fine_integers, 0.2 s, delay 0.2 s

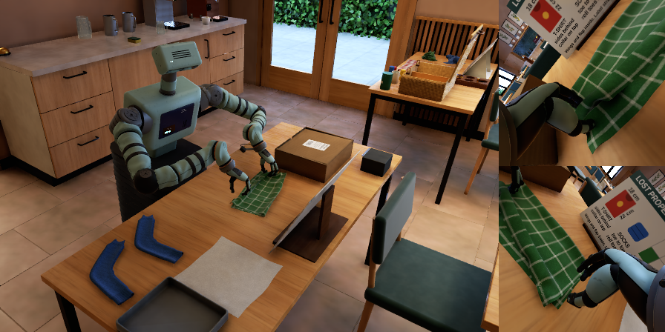R 521 -19 73, -5 -1 -100, 89 46 -5, 35, tips 9 12 104, 18 64 105, 3 55 106. L 461 248 13, 2 1 -100, -100 -9 -2, 24, tips 13 -23 104, 17 -57 105, 4 -64 105. Base. Camera 1395 -1038 968, -55 67 -50, 77 64 2
52138,-1927,7284,-16148,-26554,518,3499,856,1207,10384,1801,6402,10508,345,5531,10556,46101,24767,1267,-23095,21010,-99,2440,1309,-2330,10383,1709,-5691,10490,394,-6368,10490,0,0,0

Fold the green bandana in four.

55203,-949,7339,-16848,-26454,80,3591,1264,1466,10464,1801,6312,10508,346,6330,10556,46257,24858,4414,-23252,21167,-36,3619,1296,-1458,10491,1809,-6293,10590,295,-6416,10523,-10,6,-3
